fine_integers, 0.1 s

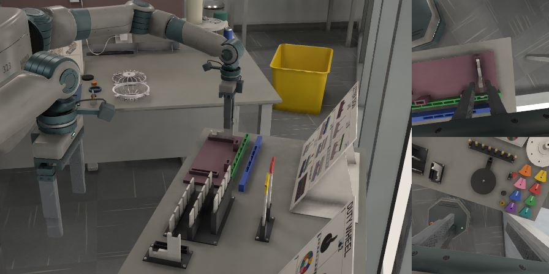R 363 -381 333, 0 0 -100, 0 -100 0, 128. L 620 521 85, 0 0 -100, 16 99 0, 26. Base. Camera 682 -1197 921, -7 88 -46, 100 9 2
36251,-38050,33343,31410,-6,-33,12800,61968,52069,8542,2585,31302,-43,2611,0,0,0

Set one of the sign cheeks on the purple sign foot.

36252,-38051,33348,31409,-5,-37,12800,61983,52080,8524,2579,31297,-53,2610,5,-14,-5
